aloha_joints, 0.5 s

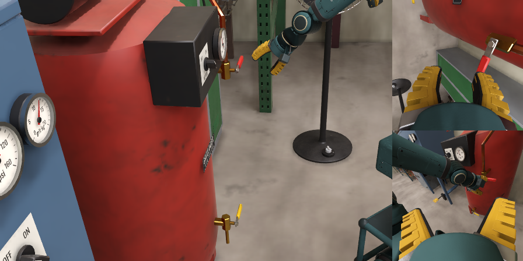R joints 1 25 -2 105 60 73 61, 523 -55 1088, -3 97 -25, 99 0 -11, 87. L joints -54 58 -66 110 23 7 -58, 630 204 924, 56 37 -74, 53 53 66, 52. Torso joints 25. Camera -504 1066 1572, 75 -39 -53, -51 -86 -9
[-0.938, 1.005, -1.157, 1.912, 0.399, 0.116, -1.019, 0.60, 0.017, 0.433, -0.034, 1.825, 1.048, 1.269, 1.069, 1.00, 0.025]

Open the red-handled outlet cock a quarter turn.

[-0.768, 1.017, -1.123, 1.683, 0.363, 0.217, -1.043, 0.58, 0.017, 0.431, -0.034, 1.827, 1.048, 1.268, 1.068, 1.00, 0.025]
